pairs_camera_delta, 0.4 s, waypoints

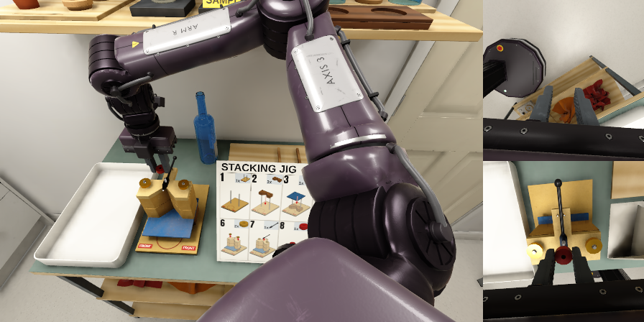R -213 17 579, 0 69 72, 100 3 -3, 24. L -432 358 319, 0 69 72, -75 -48 45, 30. Base. Head -49 46. Camera 1511, 0 -69 -72

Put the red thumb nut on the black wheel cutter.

R: position x=+1 y=+22 z=+24 rotation rx=+0.0 ry=-1.9 rz=-1.8 grip=-10 | L: position x=+0 y=+0 z=+0 rotation rx=+0.0 ry=+0.0 rz=+0.0
